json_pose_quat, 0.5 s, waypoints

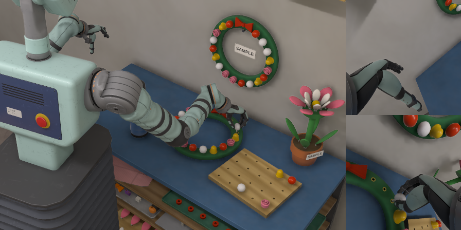R 559 -450 750, -1 -14 -99, 59 -80 11, 14, tips 13 24 104, 20 51 105, 5 52 105. L 570 146 970, 25 -5 -97, -95 16 -26, 81, tips 13 10 103, 18 -89 104, 3 -90 105. Base. Camera -930 -814 2021, 72 31 -63, 39 -92 0
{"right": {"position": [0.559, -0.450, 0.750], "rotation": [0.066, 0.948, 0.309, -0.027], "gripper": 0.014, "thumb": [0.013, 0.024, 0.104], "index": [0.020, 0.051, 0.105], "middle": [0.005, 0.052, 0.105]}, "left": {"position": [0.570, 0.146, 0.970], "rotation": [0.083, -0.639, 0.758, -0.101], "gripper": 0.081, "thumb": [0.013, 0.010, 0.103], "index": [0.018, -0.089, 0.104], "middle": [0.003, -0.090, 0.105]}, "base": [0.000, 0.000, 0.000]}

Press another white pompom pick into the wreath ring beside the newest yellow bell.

{"right": {"position": [0.559, -0.451, 0.739], "gripper": 0.000, "thumb": [0.014, 0.044, 0.097], "index": [0.018, 0.041, 0.101], "middle": [0.005, 0.044, 0.101]}}
